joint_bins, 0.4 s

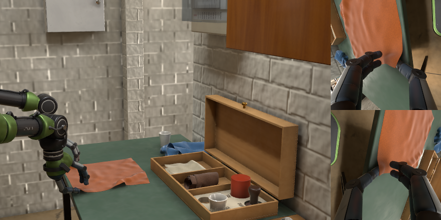R joints -47 -23 101 0 -78 22, 306 -25 28, 58 28 -77, 69 33 64, 17, tips 0 -18 146, 12 17 146, -12 17 147. L joints 9 -31 106 0 -76 -31, 317 212 29, 58 -24 -78, -72 30 -63, 17, tips 0 18 146, 12 -17 147, -12 -17 147. Torso joints 772. Base. Camera 101 -1365 586, 34 91 -23, 94 -35 0

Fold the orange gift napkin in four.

122 120 139 134 114 147 33 128 128 128 128 127 128 128 128 128 137 128 136 122 100 162 33 128 128 128 128 128 128 128 128 128 128 128 128 128
